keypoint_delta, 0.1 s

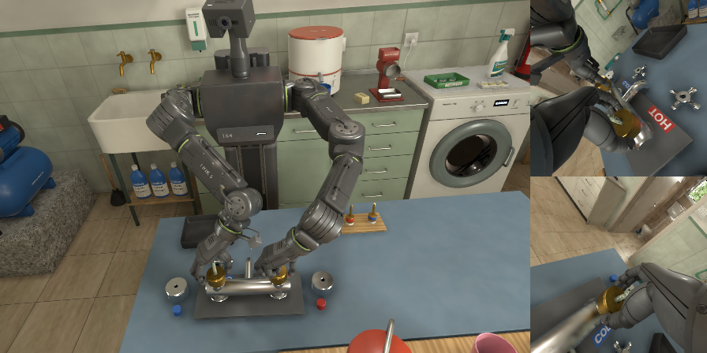R -158 641 513, 0 100 0, -92 0 -39, 48, tips 13 9 104, 20 70 106, 5 70 105, -8 34 56, -18 33 50. L -7 641 515, 0 100 0, 100 0 -7, 48, tips 12 -8 104, 20 -69 105, 5 -70 105, -8 -34 55, -18 -33 50. Base. Camera 735, -3 57 82, 100 6 0

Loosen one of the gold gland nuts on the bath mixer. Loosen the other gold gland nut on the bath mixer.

R501502501491499496508499503t500505500i500495500m500495500l500500499 L499501500491500501511500500t500494500i500505500m500505500r500500500l500500499 B500500500
